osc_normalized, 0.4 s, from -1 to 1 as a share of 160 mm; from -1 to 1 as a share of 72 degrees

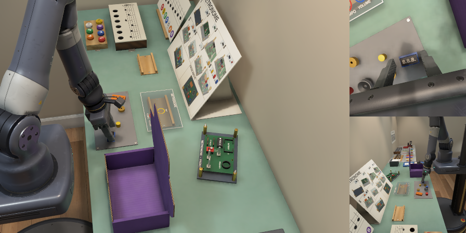R 299 205 44, 27 -4 -96, -15 -99 0, 52. Base. Camera 290 -728 1054, 16 68 -71, 98 -21 3

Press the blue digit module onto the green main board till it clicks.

[0.000, 0.006, -0.082, 0.000, 0.000, 0.007, 0.05, 0.000, 0.000, 0.000]
